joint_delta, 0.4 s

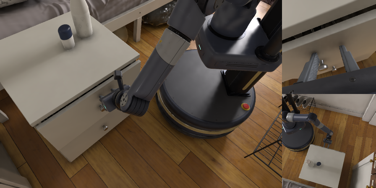R joints -46 78 60 -55 63 -48, 547 276 163, 47 -56 -68, -76 -65 0, 44. Torso joints 249. Camera 450 679 784, -5 -56 -83, -100 -1 7

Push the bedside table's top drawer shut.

R519500501487490495501
